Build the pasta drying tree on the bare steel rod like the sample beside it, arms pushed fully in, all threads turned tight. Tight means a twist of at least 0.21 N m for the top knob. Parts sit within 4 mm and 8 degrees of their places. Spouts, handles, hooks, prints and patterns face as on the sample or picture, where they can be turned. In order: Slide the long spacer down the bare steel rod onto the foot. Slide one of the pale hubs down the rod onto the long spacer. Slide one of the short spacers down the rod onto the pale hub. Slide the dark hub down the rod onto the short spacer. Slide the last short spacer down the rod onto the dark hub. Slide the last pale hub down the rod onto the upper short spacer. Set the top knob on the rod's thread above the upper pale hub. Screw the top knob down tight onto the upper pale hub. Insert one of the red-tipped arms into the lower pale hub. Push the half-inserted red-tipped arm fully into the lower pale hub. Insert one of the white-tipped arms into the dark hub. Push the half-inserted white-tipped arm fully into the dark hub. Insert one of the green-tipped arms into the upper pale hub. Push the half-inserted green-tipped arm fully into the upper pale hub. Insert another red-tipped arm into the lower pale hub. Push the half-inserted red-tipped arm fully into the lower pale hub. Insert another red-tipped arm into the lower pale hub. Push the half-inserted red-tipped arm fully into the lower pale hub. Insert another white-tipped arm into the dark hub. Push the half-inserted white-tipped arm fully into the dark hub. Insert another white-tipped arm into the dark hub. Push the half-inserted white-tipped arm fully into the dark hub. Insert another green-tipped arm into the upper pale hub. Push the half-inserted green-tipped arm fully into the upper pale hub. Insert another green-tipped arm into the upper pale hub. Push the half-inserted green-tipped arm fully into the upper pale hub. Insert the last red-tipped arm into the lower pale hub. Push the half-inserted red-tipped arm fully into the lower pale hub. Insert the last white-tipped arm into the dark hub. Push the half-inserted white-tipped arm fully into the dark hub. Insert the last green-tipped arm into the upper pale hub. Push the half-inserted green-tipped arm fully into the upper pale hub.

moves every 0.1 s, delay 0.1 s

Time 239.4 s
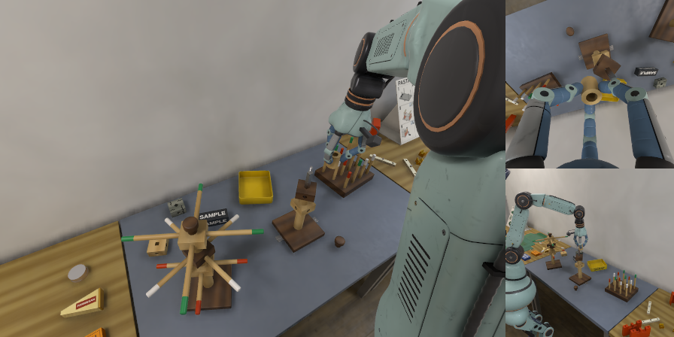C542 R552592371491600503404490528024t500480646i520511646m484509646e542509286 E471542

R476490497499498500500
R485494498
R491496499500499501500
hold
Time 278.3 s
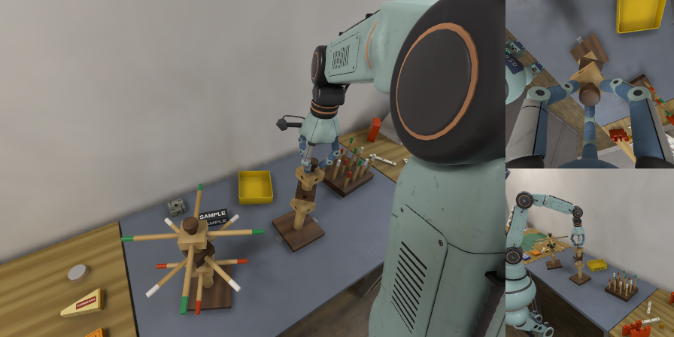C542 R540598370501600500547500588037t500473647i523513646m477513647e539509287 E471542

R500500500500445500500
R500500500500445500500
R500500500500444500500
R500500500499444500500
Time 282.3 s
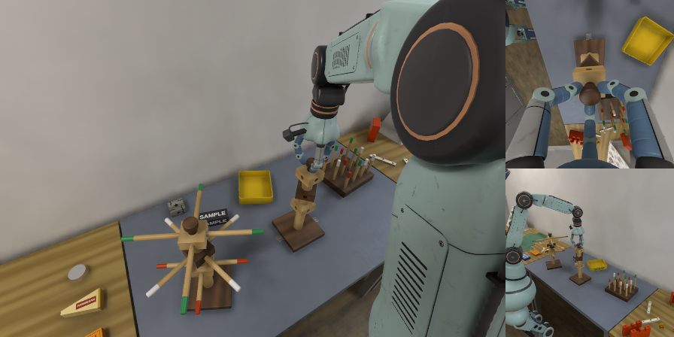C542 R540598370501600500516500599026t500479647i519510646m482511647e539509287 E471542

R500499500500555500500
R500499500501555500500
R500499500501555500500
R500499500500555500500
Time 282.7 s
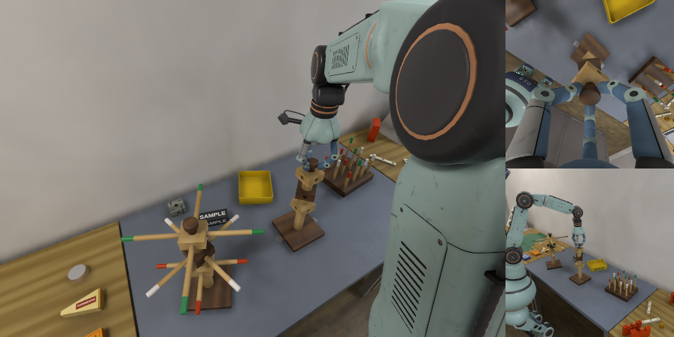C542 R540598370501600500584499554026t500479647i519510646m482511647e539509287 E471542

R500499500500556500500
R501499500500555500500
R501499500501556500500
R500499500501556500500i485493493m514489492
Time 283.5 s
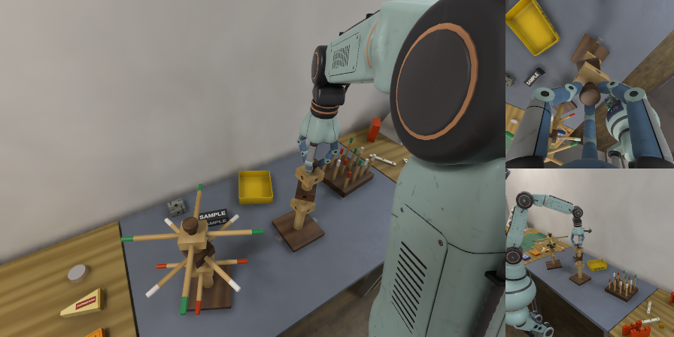C542 R540598370501600500547500411026t500479647i519511646m481511647e539509287 E471542

R500499499500511500500
hold
hold
R500499499500499500500t500510496i489495495m511492494
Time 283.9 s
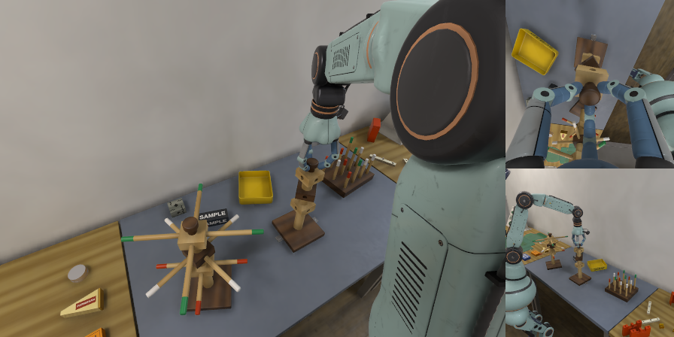C542 R540598370501600500520500402026t500479647i519511646m481510647e539509287 E471542

R500500499500498500500t500503499i496498499m504497499
R500500499500497500500t500499500i501501500m499501500
R500500500500493500500t500497500i503502500m497502500
R500500500500474500500t500496500i504502500m496503500
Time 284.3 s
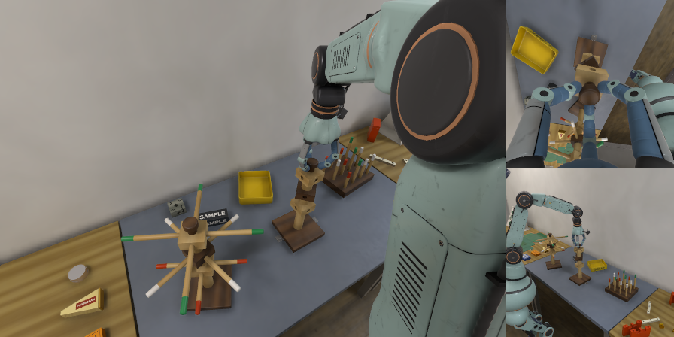C542 R540598370500600500523500403030t500477647i520511647m480511647e539509287 E471542

R500500500500455500500
R500500500500447500500i501501500m499501500
R500500500500445500500
R500500500500444500500t500500499
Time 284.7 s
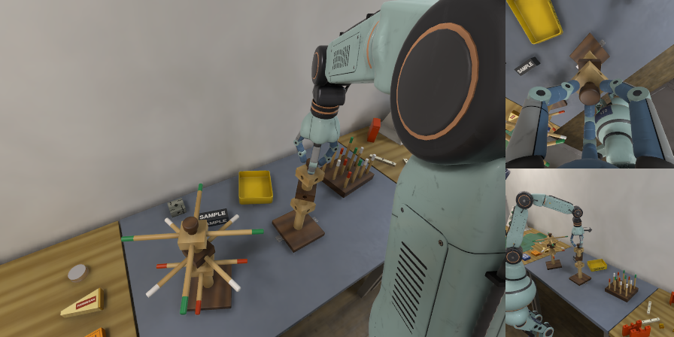C542 R540598370500600500578500437037t500474647i523513647m477513647e539509287 E471542

R500500500500445500500
R500500500500445500500
R500500500500444500500
R500500500500444500500
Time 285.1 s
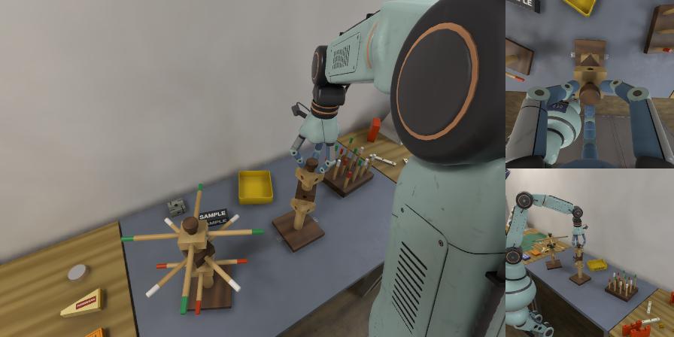C542 R540598370500600500599500515036t500474646i523513647m477513647e539509287 E471542

R500500500500445500500i501500500
R500500500500445499500
R500500500500445499500
R500500500499445500500
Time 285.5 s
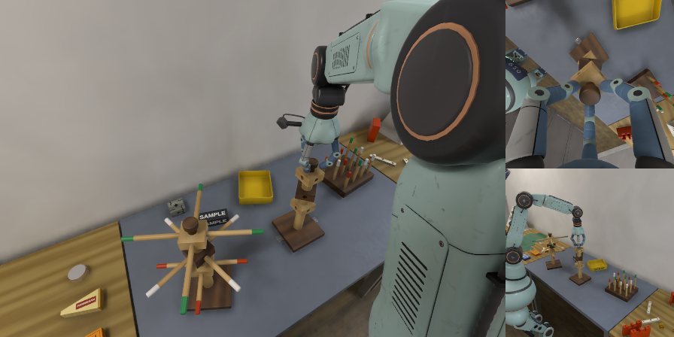C542 R540598370501600500556499583037t500474646i523513647m477513647e539509287 E471542

R500500500499444500500
R500500500500444500500
R500500500500444500500
R500500500499445500500
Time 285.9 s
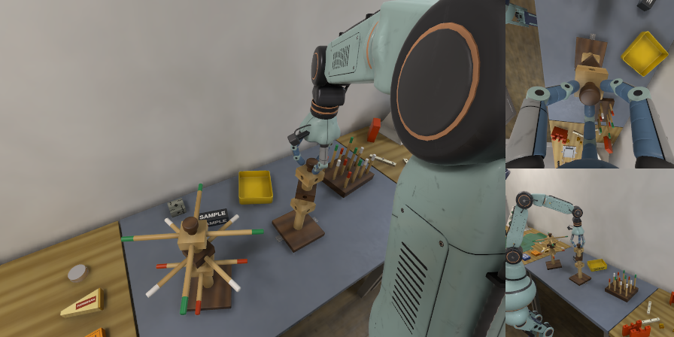C542 R540598370501600500476500597037t500474646i523513647m477513647e539509287 E471542

R500500500499445500500
R500500500500444500500
R500500500500444500500
R500500500500445500500
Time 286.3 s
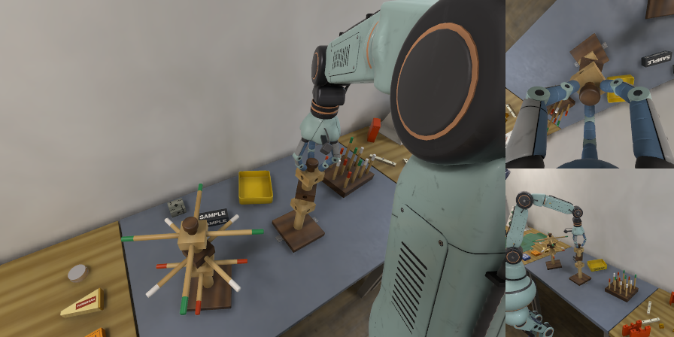C542 R540598370501600500412501547037t500474646i523513647m477513647e539509287 E471542

R500500500500445500500
R500500500500445500500
R500500500500445500500
R500500500500445500500
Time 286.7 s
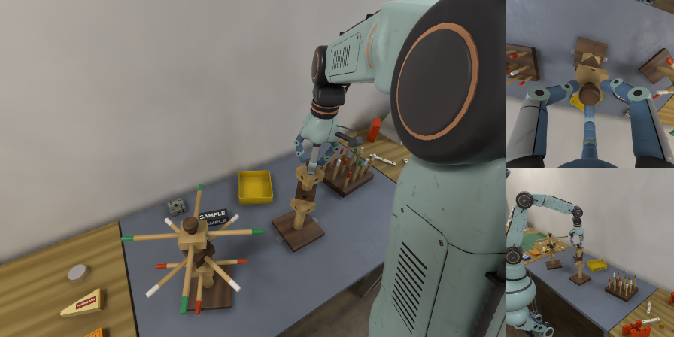C542 R540598370500600500406500467037t500474646i523513647m477513647e539509287 E471542

R500500500500445499500
R500500500500445499500
R500500500500449500500
R500500500500467500500
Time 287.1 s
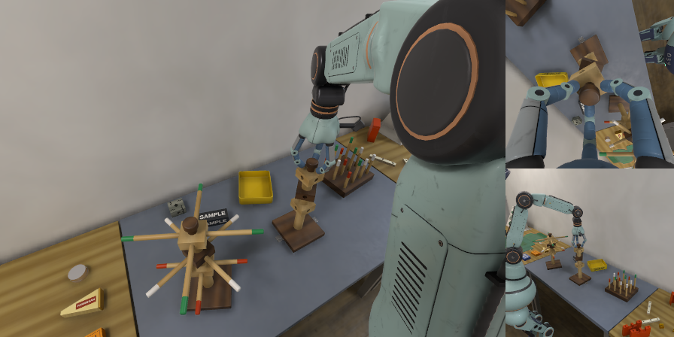C542 R540598370501600500460501408037t500474646i523513647m477513647e539509287 E471542

hold
R500500500500498500500
hold
hold
R500500500500502500500t500505500i496498500m505497500
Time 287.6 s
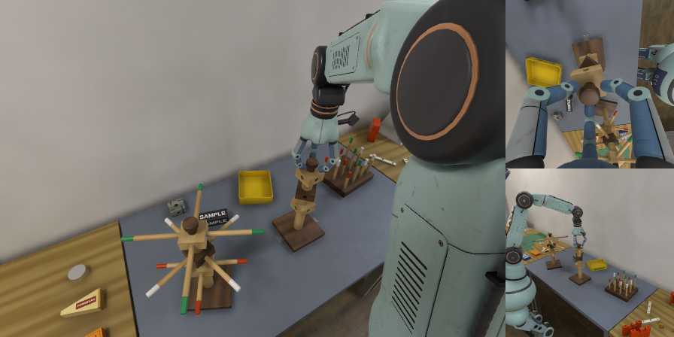C542 R540598370501600500479500402037t500474646i523513647m477513647e539509287 E471542

R500500500500503501500
R499500500500504501500t500505500i496498500m505497500
R500500500500508500500t500499500i496497500m501500499
R500500500499526500500t500501500i498499500m503498499
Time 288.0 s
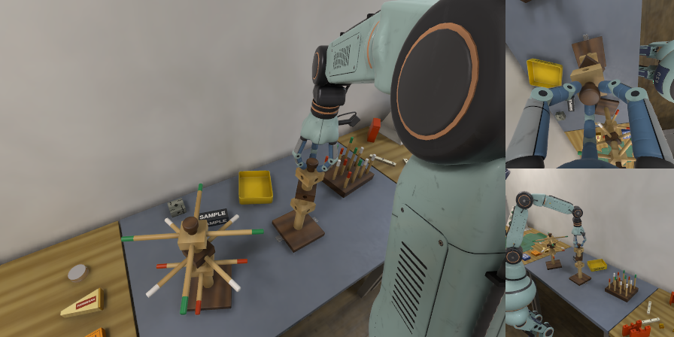C542 R540598370500600500475500403030t500477647i520512647m480511647e539509287 E471542

R500500500499545500500t500510496i488494494m513492493
R500500500500553500500t500520491i477489487m523486487
R500500500500555499500t500524487i471485481m529482481
R500500500500555500500m528482481
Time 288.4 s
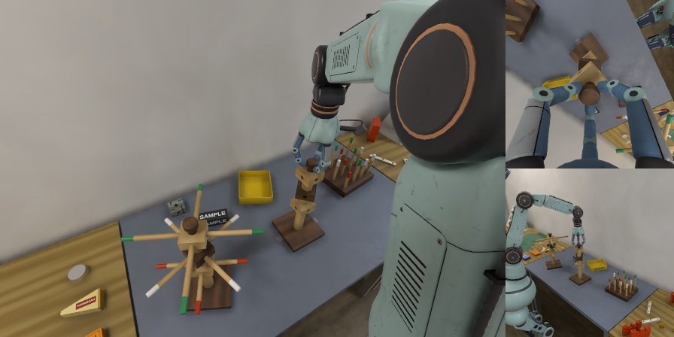C542 R540598370500600500427500432026t500479646i519510646m482511646e539509287 E471542

R500500500500556500500
R500500500500556500500m527482481
R500500500500555500500
R500499500500555500500
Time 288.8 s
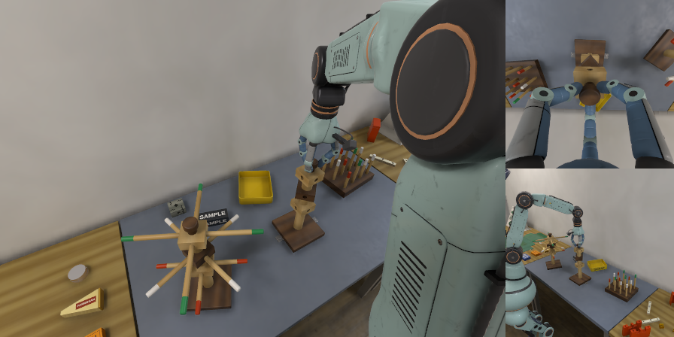C542 R540598370500600500400500508025t500479646i519510646m483511646e539509287 E471542

R500499500500555500500
R500500500500555500500
R500499500500555500500
R500499500500555500500
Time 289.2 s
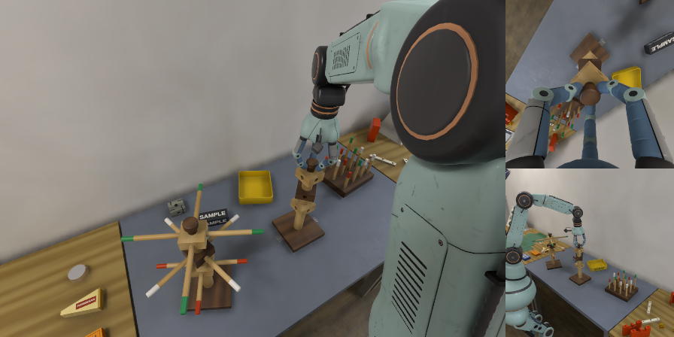C542 R540598370500600500438500579025t500479646i519510646m483511646e539509287 E471542

R500499500500556500500i471487481m526481481
R500499500500556500500
R500499500500556500500
R500499500500556500500
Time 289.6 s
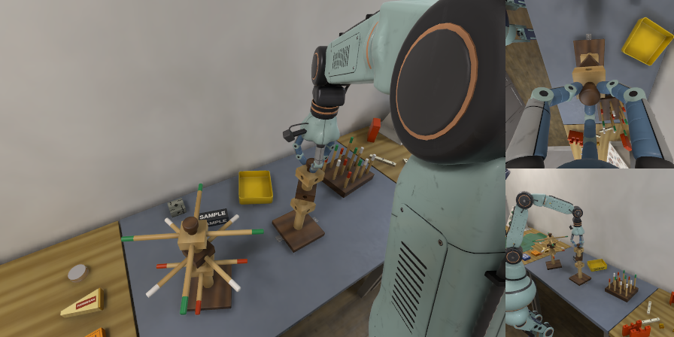C542 R540598370501600500516500599025t500479646i518510646m482510646e539509287 E471542

R500499500500555500500
R500499500500556500500
R500499500500556500500
R500499500500555500500
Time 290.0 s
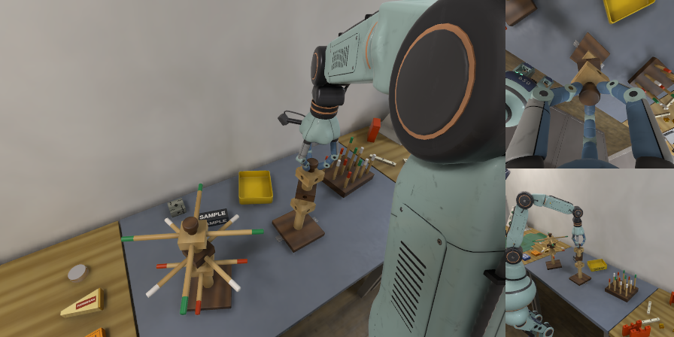C542 R540599370501600500584499555025t500479646i518510646m482510646e539509287 E471542

R500499500501555500500
R500499500501556500500
R500499500500555500500
R500499500500555500500
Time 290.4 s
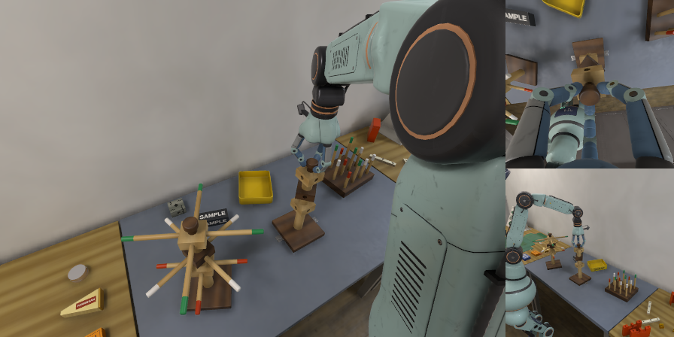C542 R540599370501600500597499475025t500479646i518510646m482510646e539509287 E471542

R500499500500555500500
R500499500500555500500
R500499500500552500500
R500499500500533499500
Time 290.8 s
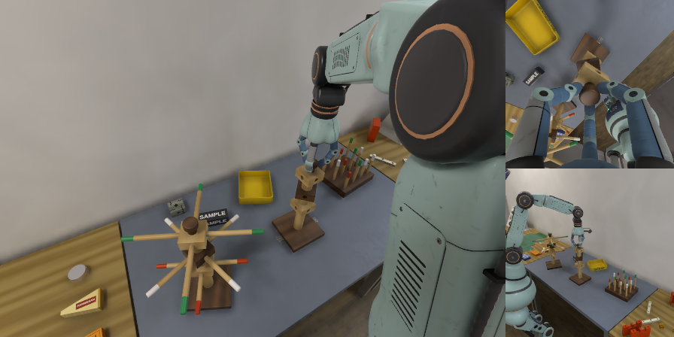C542 R540599370500600499547499412025t500479646i518510646m482510646e539509287 E471542

R500499500500512499500
Rt500520490i475488485m524482484
Rt500519491i476489486m523483486
Rm523483485
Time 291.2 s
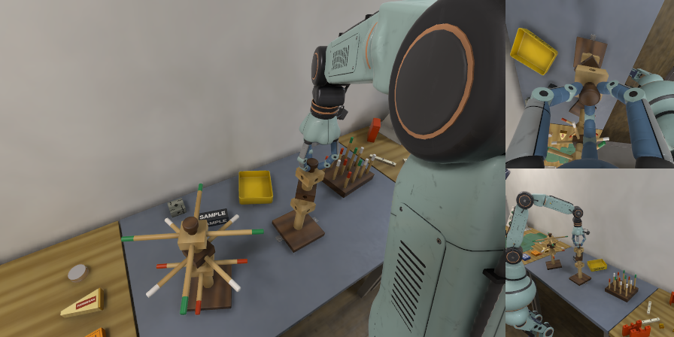C542 R540599370501600499520499402025t500479646i518510646m482510646e539509287 E471542

hold
R500498500
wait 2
R500499500501499500500t500510496i487494494m513491494
R500499500501498500500t500499500i500499500m501500500
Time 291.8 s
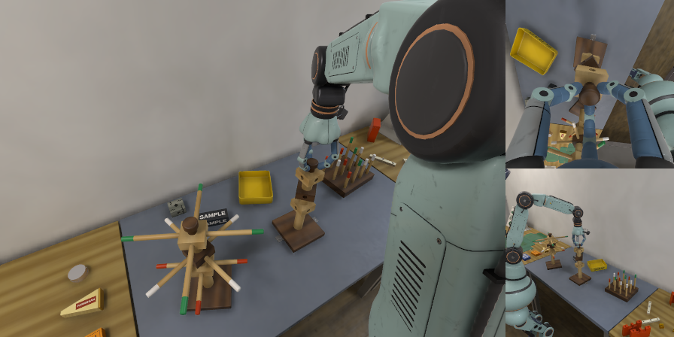C542 R540599370501600499520499402025t500479646i518511646m481510646e539509287 E471542

R500499500500497500500t500498500i502501500m498501500
R500500500500493500500t500496500i503502500m497502500
R500500500500475500500
R500500500500456500500t500499500
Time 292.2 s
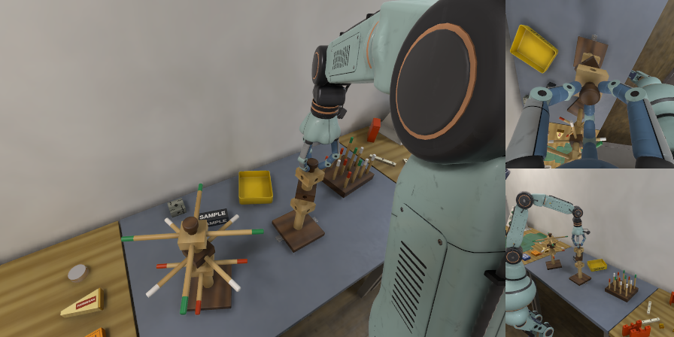C542 R540598370500600500526500403031t500476646i520512646m479511647e539509287 E471542

R500500500500447500500t500499500i501501500m498501500
R500500500500444500500i501500500
R500500500500445500500i502500500m499501500
R500500500500445500500
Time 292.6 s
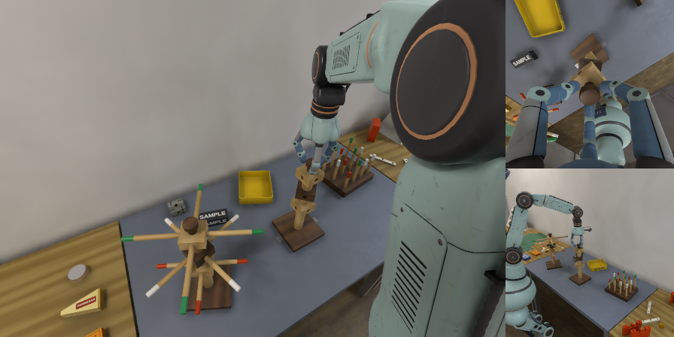C542 R540598370500600500584500446035t500474646i522513646m477513647e539509287 E471542

R500500500500444500500
R500500500500444500500
R500500500500445500500
R500500500500445500500
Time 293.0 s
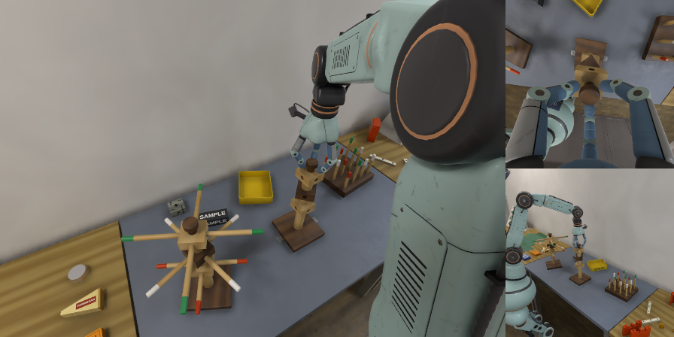C542 R540598370500600500597500526037t500474646i523513646m477513647e539509287 E471542

R500500500500445500500
R500500500500444500500
R500500500499444500500
R500500500499445500500
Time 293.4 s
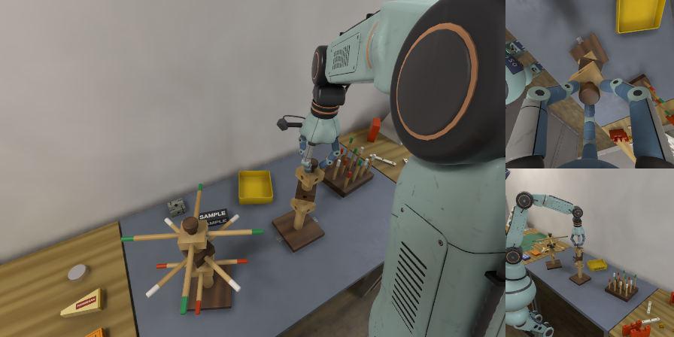C542 R540598370500600500546500589037t500474646i523513646m477513647e539509287 E471542

R500500500500444500500
R500500500500445500500
R500500500500444500500
R500500500500444500500
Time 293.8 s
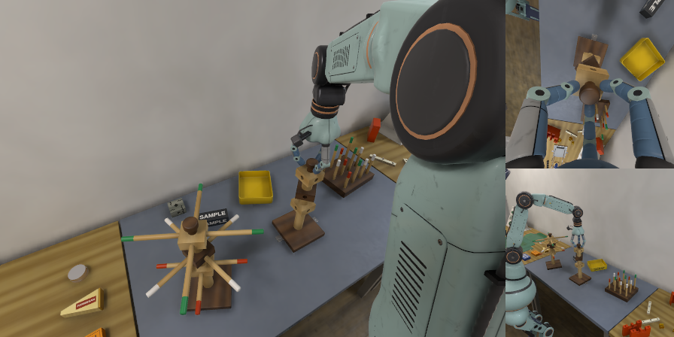C542 R540598370501600500466500594037t500474646i523513646m477513647e539509287 E471542

R500500500500444500500
R500500500500444500500
R500500500500445500500
R500500500500445500500
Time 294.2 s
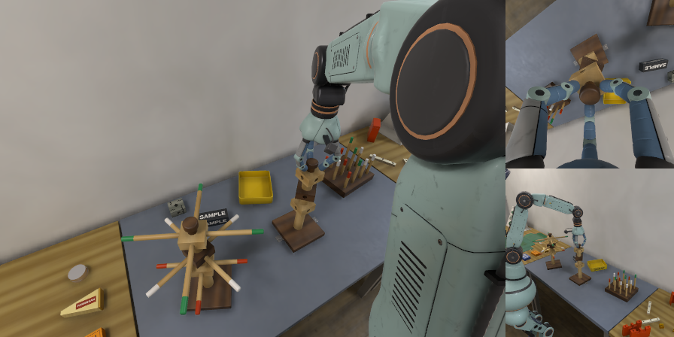C542 R540598370500600500408500538037t500474646i523513646m477513647e539509287 E471542

R500500500500444500500
R500500500500445500500
R500500500500445500500
R500500500500444500500
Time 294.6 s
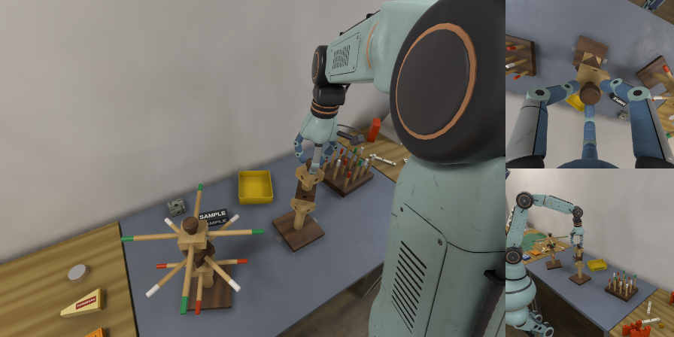C542 R540598370500600500409500458037t500474646i523513646m477513647e539509287 E471542

R500500500500444500500
R500500500500449500500
R500500500500467500500
hold
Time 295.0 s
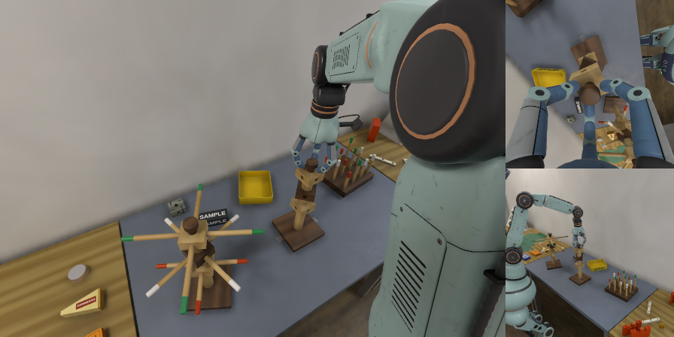C542 R540598370500600500468500405037t500474646i523513646m477513647e539509287 E471542

hold
hold
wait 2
R500501500
hold
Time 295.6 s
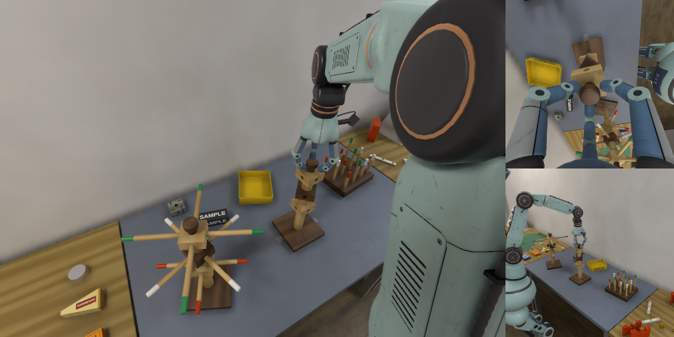C542 R540598370500600500478500402037t500474646i523513646m477513647e539509287 E471542

hold
hold
R500500499500501500500t500505500i496498500m505497499
R499501499500502500500
R499501500500503500500t500505500i496498500m505497500
